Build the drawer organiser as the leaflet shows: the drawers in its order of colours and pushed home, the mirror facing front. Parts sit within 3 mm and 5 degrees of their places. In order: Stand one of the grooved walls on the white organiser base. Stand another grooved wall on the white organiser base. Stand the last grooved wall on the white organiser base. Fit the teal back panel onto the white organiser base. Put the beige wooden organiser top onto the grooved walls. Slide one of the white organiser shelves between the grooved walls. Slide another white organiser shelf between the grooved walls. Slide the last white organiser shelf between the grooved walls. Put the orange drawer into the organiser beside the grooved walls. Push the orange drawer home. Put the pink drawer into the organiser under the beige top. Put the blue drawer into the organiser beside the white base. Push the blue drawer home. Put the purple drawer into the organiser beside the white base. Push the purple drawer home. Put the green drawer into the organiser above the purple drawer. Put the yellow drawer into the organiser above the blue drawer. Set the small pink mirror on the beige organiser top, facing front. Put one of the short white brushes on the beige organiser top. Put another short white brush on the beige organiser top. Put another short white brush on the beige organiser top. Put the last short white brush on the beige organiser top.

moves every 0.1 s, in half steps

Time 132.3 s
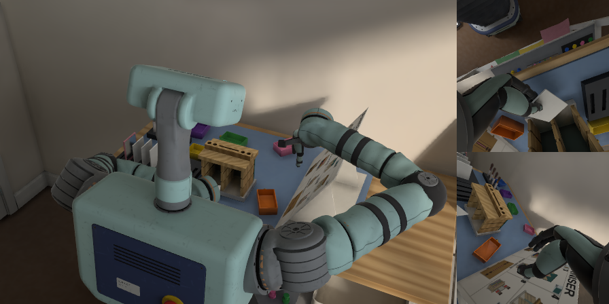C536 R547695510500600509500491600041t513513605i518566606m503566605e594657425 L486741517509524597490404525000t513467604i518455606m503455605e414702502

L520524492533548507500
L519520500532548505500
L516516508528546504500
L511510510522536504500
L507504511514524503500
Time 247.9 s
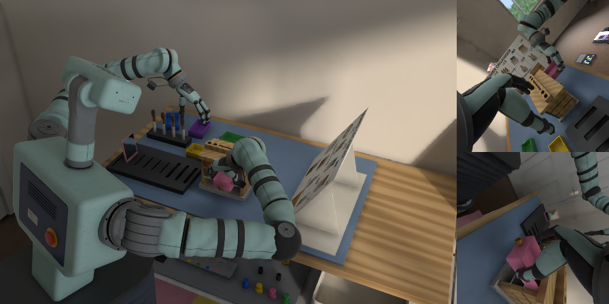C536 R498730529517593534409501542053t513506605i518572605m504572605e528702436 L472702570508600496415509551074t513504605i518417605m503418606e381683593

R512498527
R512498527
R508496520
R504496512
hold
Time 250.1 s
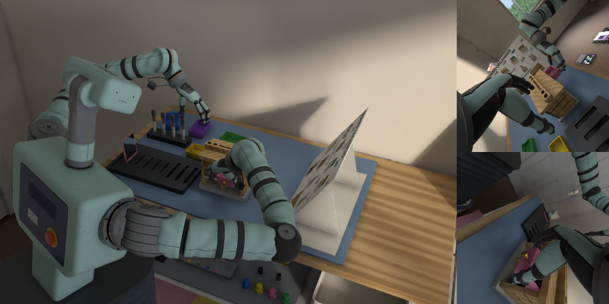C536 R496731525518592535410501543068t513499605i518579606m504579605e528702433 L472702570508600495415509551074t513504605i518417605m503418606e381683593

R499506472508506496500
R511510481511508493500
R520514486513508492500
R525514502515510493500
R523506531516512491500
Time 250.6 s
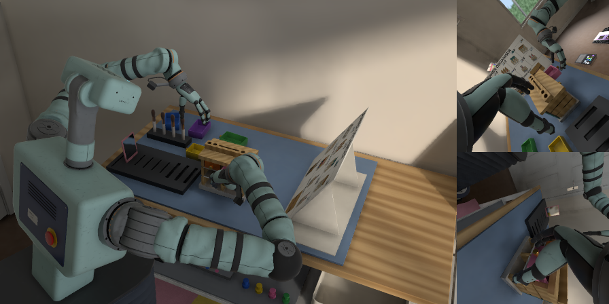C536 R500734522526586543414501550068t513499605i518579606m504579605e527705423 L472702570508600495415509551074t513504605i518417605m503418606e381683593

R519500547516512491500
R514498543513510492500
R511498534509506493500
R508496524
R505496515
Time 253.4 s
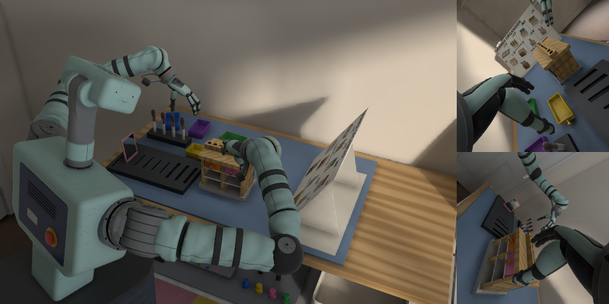C536 R504711529496590543439463570068t513499605i518579605m503580605e528701425 L461713603505600497406506532074t513504605i518417605m503418606e370688594

R519442530497518552500 L458540619502476505500
R515456522499514540500 L458542619503476503500
R510470514500508525500 L456546618503476503500
R504484506500504511500 L459550617503476503500
R500494500501502503500 L461554611503478503500
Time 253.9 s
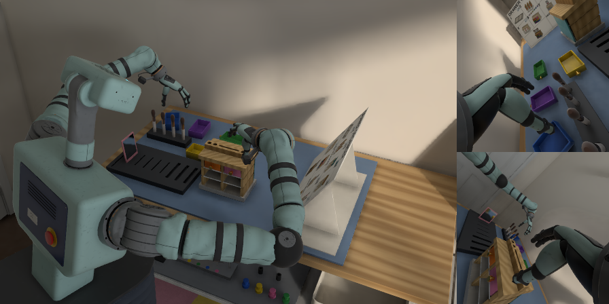C536 R507702534476587543458450576068t513499605i518579605m503580605e528700430 L450727637503600498401503511074t513504605i518417605m503418606e371693594

L467566594502478505500
L475574576504478506500
L483564547505484504500
R499498497 L493546521504490501500
L496524505504494501500
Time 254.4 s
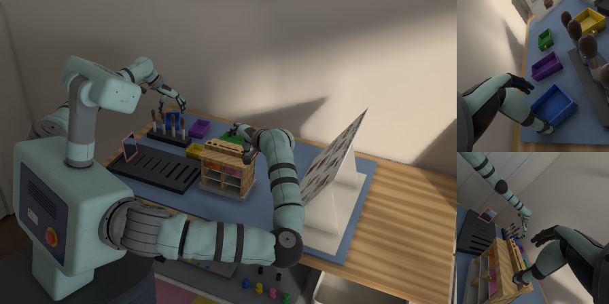C536 R507703534476587544458450576068t513499605i518579605m503580605e528701430 L444744653500600499400500496074t513504605i518417605m503418606e383699592

hold
L499496496
hold
hold
hold
hold
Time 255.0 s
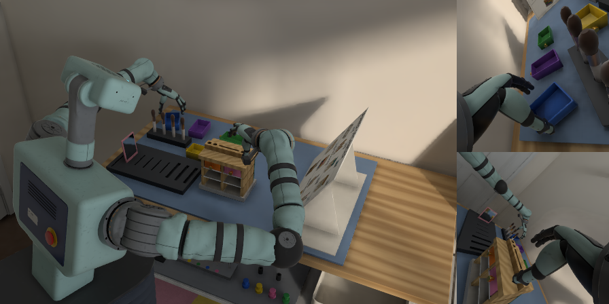C536 R507703534476587544458450576068t513499605i518579605m503580605e528701430 L445744653500600500400500496074t513504605i518417605m503418606e383699592

L498496493
L499496491
hold
hold
L498510495
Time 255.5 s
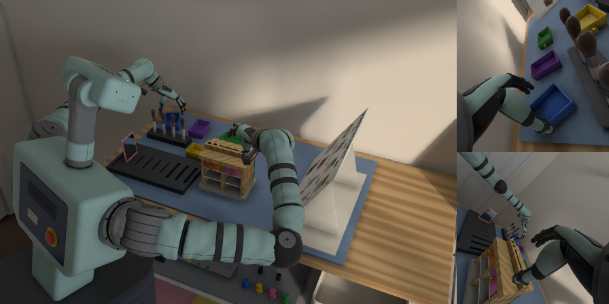C536 R507703534476587544458450576068t513499605i518579605m503580605e528701430 L445744652500600500400500495074t513504605i518417605m503418606e382700593

L499526496
L499530497
L499530496
L498522495
L499512496
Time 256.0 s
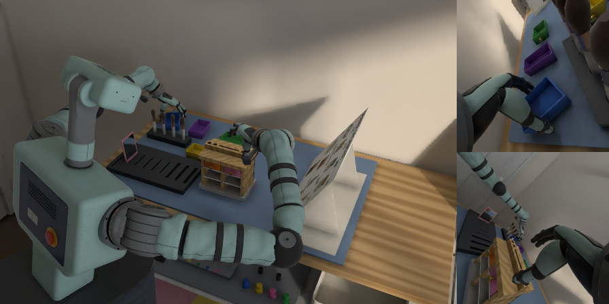C536 R507703534476587544458450576068t513499605i518579605m503580605e528701430 L445752652500600500400500496074t513504605i518417605m503418606e384703592

L499504496501498498500
hold
L498496495500500500500
L498496495
hold
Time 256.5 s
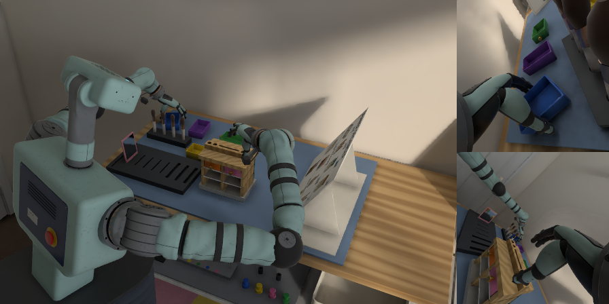C536 R507703534476587544458450576068t513499605i518579605m503580605e528701430 L445754652500600500400500495074t513504605i518417605m503418606e384704592

Lt500497500i500504500m500502500
Lt500495500i500506500m500504500
Li500506500m500504500
Lt499496500i500506500m500504500
Lt499496500i500506500m500504500
Lt500496500i500506500m500505500
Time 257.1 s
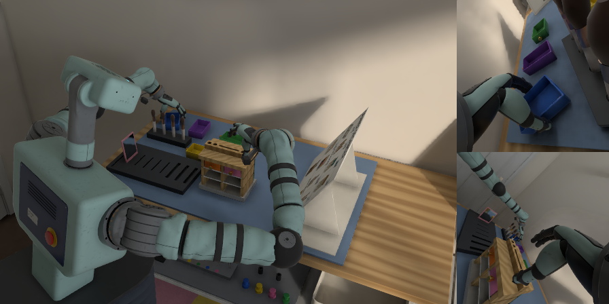C536 R507703534476587544458450576068t513499605i518579605m503580605e528701430 L445754652500600500400500495062t513498605i518426605m503423606e384704592

Lt500496500i500506500m500505500
Lt500496500i500506500m500505500
Lt500501500i500501500m500505500
Lm500505500
Lt500499500i500501500m500500499
Lt500491500i499505500m500501499
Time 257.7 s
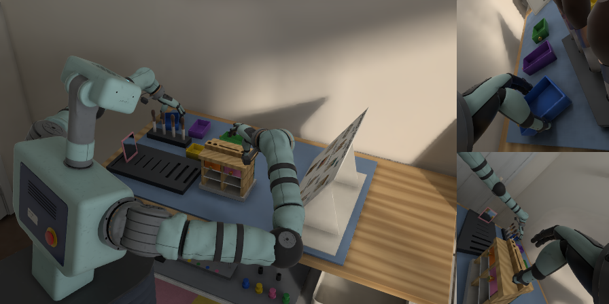C536 R507703534476587544458450576068t513499605i518579605m503580605e528701430 L445754652500600500400500495056t513498605i518429605m503429605e384704592

Lt501484500i499509500m500503499
Lt501481499i499512499m500505499
L498494495
L498490495i500512499m500506500
L498484495
L498478495
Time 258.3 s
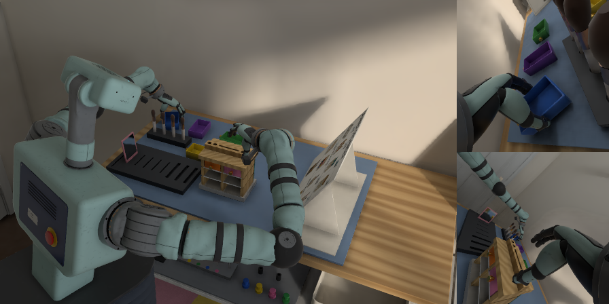C536 R507703534476587544458450576068t513499605i518579605m503580605e528701430 L445752652500600500400500495053t513495605i518430605m503429605e383703592

L499474496
L500462494504498501500
L501446492508496503500e475474506
L503416484514494503500e457456508
L505388474520490503500
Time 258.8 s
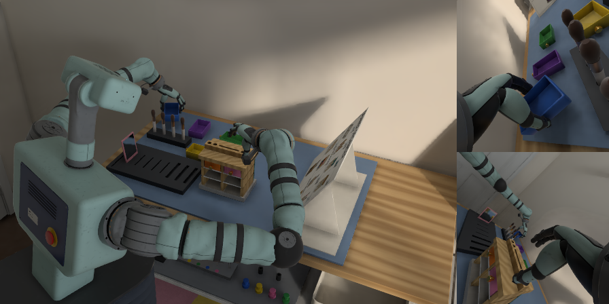C536 R507703534476587544458450576068t513499605i518579605m503580605e528701430 L445739652498600506400499492053t513495605i518430605m503429606e375697593

L510380453527482503500
L514388431531476502500
L520406407532472499500
L524424390534466495500
L525444380533464490500
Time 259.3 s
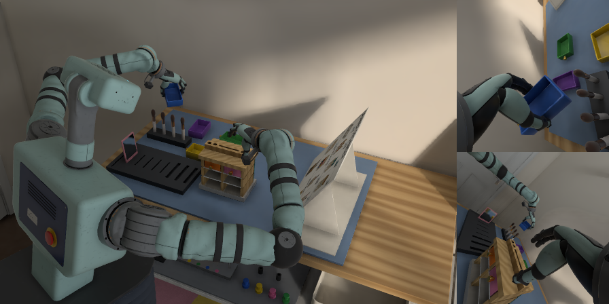C536 R507703534476587544458450576068t513499605i518579605m503580605e528701430 L450712632493594535405505468053t513495605i518430605m503429606e359680592

L525456373530466487500
L525468369527468484500
L524476366523472483500
L524484364515476482500
L524490364508482484500
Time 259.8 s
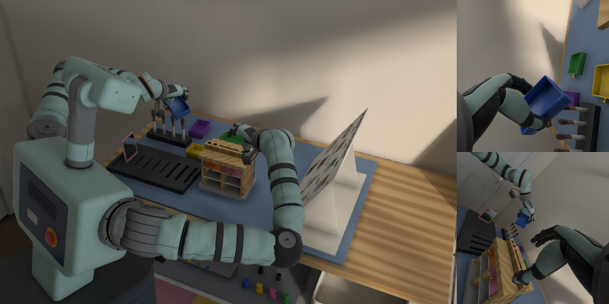C536 R507703534476587544458450576068t513499605i518579605m503580605e528701430 L456704596495584553421529446053t513495605i518430605m503429606e372676592

L526496367503488486500
L527502368496492488500
L533506370487496489500t499483499
L539512372480500491500
L544518375477502494500
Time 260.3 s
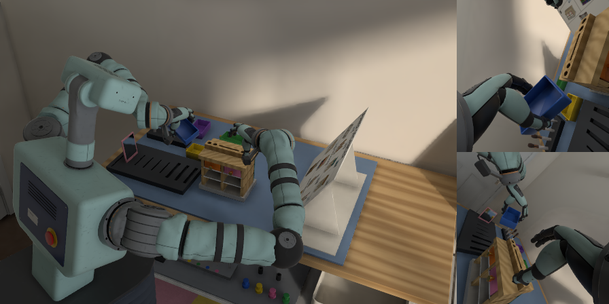C536 R507703534476587544458450576068t513499605i518579605m503580605e528701430 L465706560502588547429535439053t512495605i518430605m503429606e401663583

L549526384472506496500
L554540394468508499500e581536463
L558554406466508501500e576574471
L557572422465510503500t502483499m500506499
L552592442466514505500
